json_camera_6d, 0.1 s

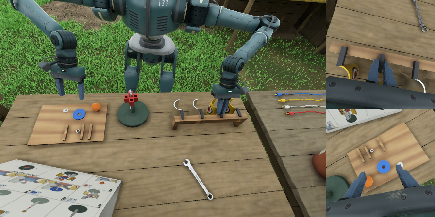R -375 -57 626, -16 86 48, -98 -20 2, 74. L 262 11 690, -4 87 49, -99 3 -12, 11. Base. Camera 1462, 10 -54 -84
{"right": {"position": [-0.375, -0.057, 0.626], "rotation": [-0.114, 0.467, -0.877, -0.980, -0.198, 0.022], "gripper": 0.074}, "left": {"position": [0.262, 0.011, 0.690], "rotation": [0.117, 0.488, -0.865, -0.992, 0.025, -0.120], "gripper": 0.011}, "base": [0.000, 0.000, 0.000]}

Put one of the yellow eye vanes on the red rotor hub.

{"right": {"position": [-0.375, -0.057, 0.626], "rotation": [-0.115, 0.467, -0.877, -0.980, -0.198, 0.022], "gripper": 0.074}, "left": {"position": [0.262, 0.009, 0.687], "rotation": [0.117, 0.488, -0.865, -0.992, 0.024, -0.121], "gripper": 0.000}, "base": [0.000, 0.000, 0.000]}
